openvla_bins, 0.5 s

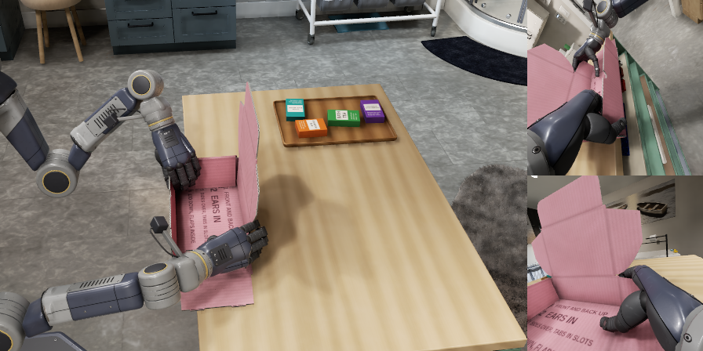R -53 121 1302, 16 -10 98, 91 -37 -19, 67, tips 16 6 125, 20 88 125, 3 89 125, -12 90 122, -27 79 111. L -201 20 1450, 10 74 66, -46 -55 70, 0, tips 29 -45 120, 19 -52 122, 4 -56 124, -12 -60 121, -28 -61 109. Base. Camera 1783, 1 -79 -61

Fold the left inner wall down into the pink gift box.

128 136 133 129 131 125 177 128 128 128 128 127 128 128 128 128 128 128 128 128 128 128 128 128 128 128 128 128 0 128 127 128 128 129 128 128 129 128 128 128 128 128 128 128 128 128 128
